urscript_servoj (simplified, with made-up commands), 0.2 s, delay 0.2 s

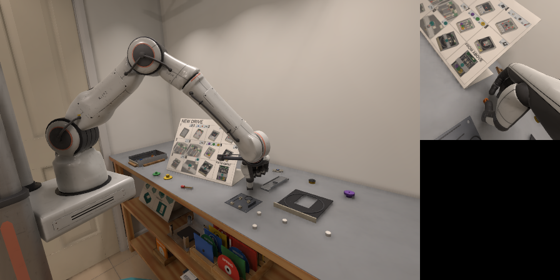R joints 60 46 93 49 65 -146, 517 -419 16, 21 8 -97, 91 34 23, 7, tips 24 46 155, 25 87 157, 9 62 105, -14 57 94, -30 55 84. Torso joints 517. Base. Camera -264 -755 419, 81 54 -23, 54 -84 -7
servoj([1.0524, 0.8070, 1.6181, 0.8477, 1.1427, -2.5496])
rq_move(241)
set_thumb([0.024, 0.046, 0.155])
set_index([0.025, 0.087, 0.157])
set_middle([0.009, 0.062, 0.105])
set_ring([-0.014, 0.057, 0.094])
set_little([-0.030, 0.055, 0.084])
set_torso([0.517])
set_base([0.000, 0.000, 0.0000])

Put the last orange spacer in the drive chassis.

servoj([1.0522, 0.8281, 1.6126, 0.8584, 1.1348, -2.5622])
set_middle([0.008, 0.062, 0.105])
set_little([-0.030, 0.056, 0.084])
set_base([0.000, 0.000, -0.0001])
